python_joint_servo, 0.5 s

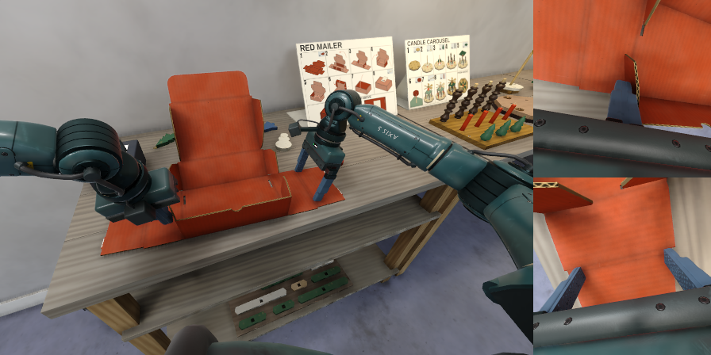R joints 65 47 -58 85 -95 93 -58, 516 -254 17, 0 26 -96, 100 1 0, 110. L joints 118 32 -121 115 -89 56 -98, 449 88 59, 28 -15 -95, 0 -99 15, 0. Torso joints 271. Base. Camera 108 -22 409, 74 -21 -64, -28 -96 0
right.servo_j([1.135, 0.828, -1.004, 1.484, -1.654, 1.630, -1.005])
right.gripper.move(0.110)
left.servo_j([2.058, 0.564, -2.104, 2.009, -1.556, 0.973, -1.709])
left.gripper.move(0.000)
torso.move(0.271)
base.move(0.000, 0.000, 0.000)

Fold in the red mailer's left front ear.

right.servo_j([1.106, 0.829, -1.017, 1.483, -1.678, 1.592, -1.015])
left.servo_j([2.025, 0.292, -2.077, 1.901, -1.517, 1.017, -1.578])
torso.move(0.270)
